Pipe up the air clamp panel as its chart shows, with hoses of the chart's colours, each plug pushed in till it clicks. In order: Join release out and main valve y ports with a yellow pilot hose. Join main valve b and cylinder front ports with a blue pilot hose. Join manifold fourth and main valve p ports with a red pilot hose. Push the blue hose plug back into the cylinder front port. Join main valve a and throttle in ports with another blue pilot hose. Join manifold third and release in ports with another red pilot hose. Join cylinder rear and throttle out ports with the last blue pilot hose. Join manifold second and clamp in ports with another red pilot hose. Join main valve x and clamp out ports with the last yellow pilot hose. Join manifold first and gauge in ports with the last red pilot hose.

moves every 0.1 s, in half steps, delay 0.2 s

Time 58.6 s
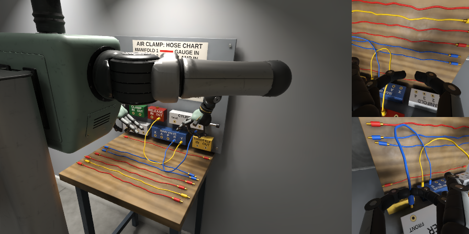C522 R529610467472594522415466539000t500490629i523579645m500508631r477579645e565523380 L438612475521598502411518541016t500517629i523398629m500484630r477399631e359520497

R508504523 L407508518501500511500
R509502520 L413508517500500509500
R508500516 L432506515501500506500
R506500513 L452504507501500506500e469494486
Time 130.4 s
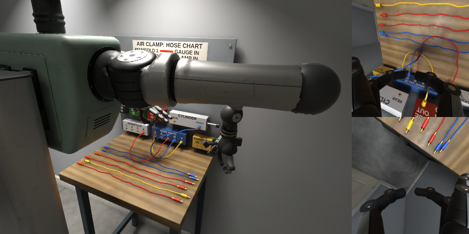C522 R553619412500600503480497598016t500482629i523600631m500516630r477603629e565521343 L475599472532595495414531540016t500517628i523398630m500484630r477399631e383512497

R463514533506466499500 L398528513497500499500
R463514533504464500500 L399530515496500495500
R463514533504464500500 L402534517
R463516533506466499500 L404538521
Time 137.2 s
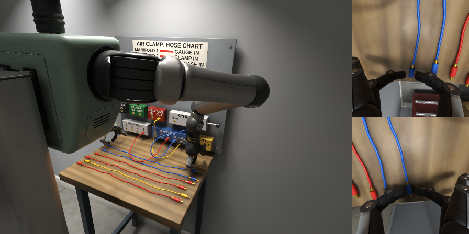C522 R528647450501600504540496591016t500482629i523600631m500516630r477603629e560535394 L413646504502600505450505414015t500517629i523398630m500484630r477399631e346537493

R496522497 L501520497
R499514498 L499514498
R499506498500500500500
hold
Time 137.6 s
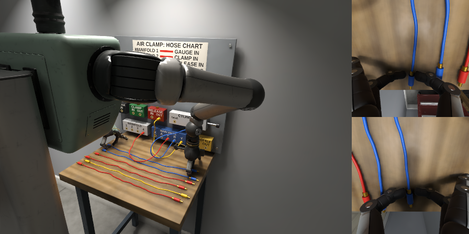C522 R527653450500600502533498594016t500482629i523600631m500516630r477603629e559539396 L414652504503600505445506417015t500517629i523398630m500484630r477399631e348540493

Lt500501501
hold
L499500498
hold
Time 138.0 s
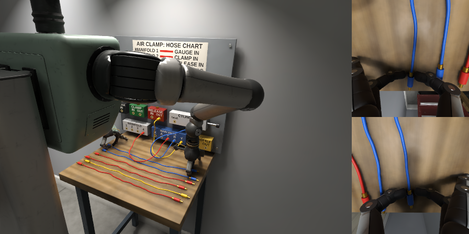C522 R527653450500600502533498594015t500483628i523600631m500516630r477603629e558539397 L413652504503600505445506417015t500517628i523398630m500484630r477399631e348540493

Rt500499501
Lt500502502
hold
hold
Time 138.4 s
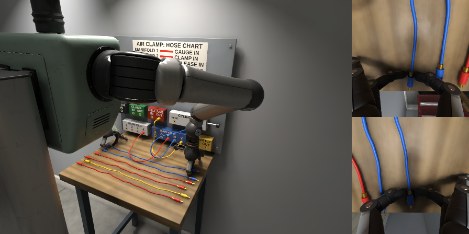C522 R527653450500600502533498594015t500483628i523600631m500516630r477603629e558539397 L413652504503600505445506417015t500517628i523398630m500484630r477399631e348540493

hold
hold
R499502498t500500501i500502498m500499500 L499502498t500501501m500501500r500498498
R499504498t500504501m500496500 L499504498t500497501m500504500
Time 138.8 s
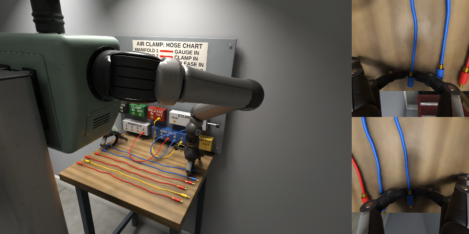C522 R527653450500600502533498594015t500483628i523600631m500516630r477603629e558539397 L413652504503600505445506417015t500517628i523398630m500484630r477399631e348540493

Rm500495500 Lt500496500m500505500
R500504500m500495500 Lt500496501m500505500
Rt500503500m500495500 Lt500497501m500502500
Rt500498500m500499500 Lt500495497i500501501m500512493r500499499
Rt500506496i500501499m500488493r500497503 Lt500488492i500504503m500523483r500502501
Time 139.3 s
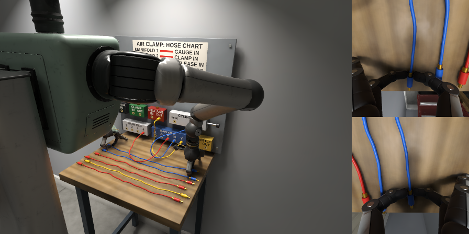C522 R527653450500600502533498594008t500486628i523600632m500512630r477603629e558539397 L413652503503600505445506417009t500514628i523398630m500488631r477400632e348540493

Rt500514491i500498501m500478483r500495505 Lt500482486i500507506m500530473r500505504
Rt500519487i500495504m500472476r500494505 Lt500482489i500506505m500526480r500506505
Rt500519487i500493505m500473477r500494505 Lt500485491i500506505m500522484r500505504
Rt500519488i500493505m500473478r500494505 Lt500486492i500507505m500521486r500505504
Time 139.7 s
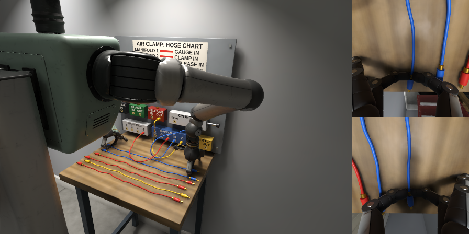C522 R527654451500600502533498594002t500487627i523599632m500507628r477601631e558539397 L414652504503600505445506417001t500512626i523401633m500493627r477404635e348540493

R499500494i500493505r500494505 L498496496t500484490i500507505m500524482
R498494492t500519487m500472477r500494505 L497484495t500482488m500527479r500505503
R498484490i500495504r500493505 L495468489t500481487i500505504m500528477
R498470487 L490452474498506501500t500483489i500504503m500526481r500504502
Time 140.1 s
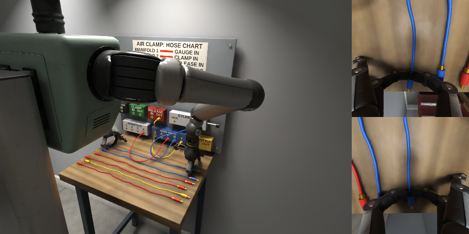C522 R527653451501600504533496594000t500489627i523594636m500507628r477596635e559539396 L414652504503600506445507417000t500511627i523407637m500493628r477407637e348540493

R496460486 L480448452501512502500t500486492i500504502m500522485r500507504
R489456476499496498500t500519486m500471476r500497502 L468458427503518501500t500490494i500503502m500518489r500507504e467478491
R483460464499490498500 L460474411503522501500t500490494i500501500m500517489r500507504
R476470449499486498500e511484477 L457480403502526504500t500492495i500501500m500514491r500503502
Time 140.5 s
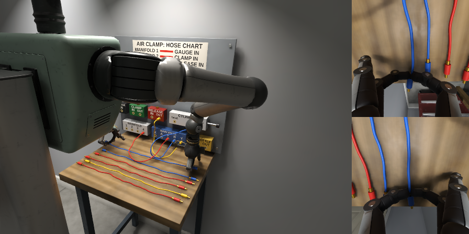C522 R527648449500600502533498594000t500490627i523589640m500507628r477590639e560537394 L411643498503600506441506419000t500510628i523413641m500493630r477414641e343536492

R471480438501482497500e509488476 L458478402502528504500t500494497i500497498m500511494r500500499
R469486435501480497500e510492473 L465470408502528499500t500496499i500492495m500507497r500496497
R468486433501480497500e510492473 L477460414505532496500t500497499i500489492m500505498r500493496
R466486432499482498500 L510440451505532487500i500490493r500491495
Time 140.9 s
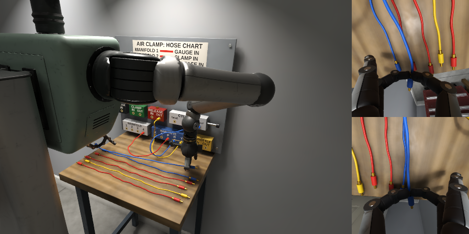C522 R522641439502600503523497597000t500490627i523589640m500507629r477588641e562533389 L403638479503600508427507432000t500511628i523417644m500493630r477419644e336534489

R467484434499482498500 L542426491506530480500m500506497r500492495
R467482436502478499500 L560420514506530475500i500493495r500494496
R470476441504476500500 L565422520504528476500r500496497
R478460464510474502500 L573430523504530476500r500497498
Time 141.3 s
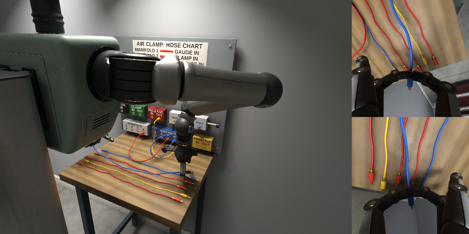C522 R515638425503600503509496600000t500490627i523589640m500507629r477587641e564532383 L404626468514599510415517451001t500511629i523407637m500492631r477411639e330531487

R488444493515474504500 L582444523507532477500e504480505
R497436517517476508500t500519486m500470474r500499500 L592458525509536478500e522488514
R504436531518476509500 L597472527508538481500e533498522
R508442536519476508500t500520485r500498501 L596486525508538483500e544504523
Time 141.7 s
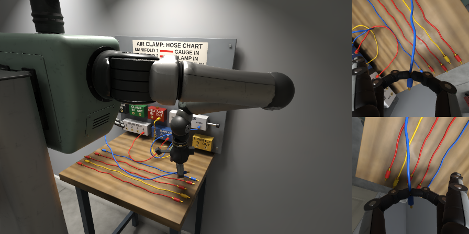C522 R510630418501599511490489599000t500490627i523589640m500507629r477587641e566530373 L420611473533594509410534472001t500511629i523404635m500493631r477406636e327525485

R511444541521474508500m500469473r500496502 L601492526509538482500
R512456543519472509500 L600496524509538482500
R512468545519470509500 L598496525510538484500i500498498
R516480548519470507500m500469472r500497501 L598504525510538484500r500499499
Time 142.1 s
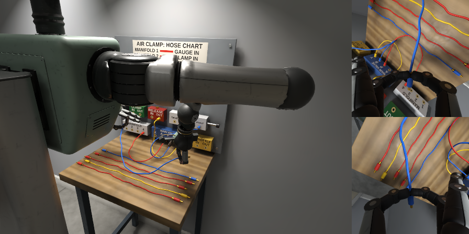C522 R511617426491597524473474593000t500490628i523589640m500507630r477585642e567525358 L442607479547588503412547501001t500511629i523404635m500492631r477406636e337525491

R518492547518470505500 L592514525508534485500
R520502548518468505500t500521484r500497501e498498496 L572542526506524488500r500498499e559528512
R520508548517466503500r500497501 L551566524506514493500i500496497e552536507
R519512549519466502500 L532584520503508496500e538544502
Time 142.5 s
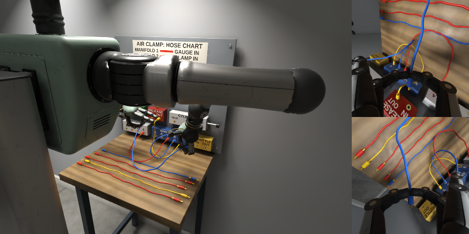C522 R515612437479592534455460580000t500490628i523589640m500507630r477580644e567525351 L464608484556583494422555528001t500511629i523405636m500492631r477405635e350530495

R519518549519466502500 L518592520r500499499e534552497
R520518548516466501500 L514588520r500497498e533550495
R520516548516468501500 L519578522e535544495
R518516542514472502500 L525560526e542534496
